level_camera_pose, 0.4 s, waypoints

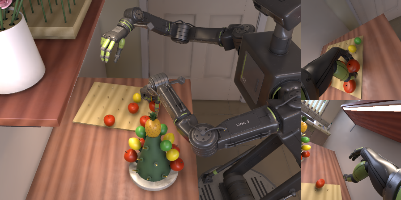R -170 720 1065, -30 82 -49, -42 -57 -71, 58, tips 15 10 124, 23 83 126, 6 83 126, -10 41 66, -22 39 59. L 0 942 1035, 0 100 -4, 32 -4 -95, 40, tips 15 -18 124, 24 -74 125, 6 -73 125, -10 -40 61, -21 -40 54. Base. Camera 1015, -1 66 75, 100 2 0
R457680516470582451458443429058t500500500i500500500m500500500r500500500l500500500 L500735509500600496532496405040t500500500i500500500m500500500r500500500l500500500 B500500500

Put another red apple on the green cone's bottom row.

R457680516470582451458443429059m500501500r500500499 L505736490496596472522474406026t501482496i499511498m500510497r500499497l500499497
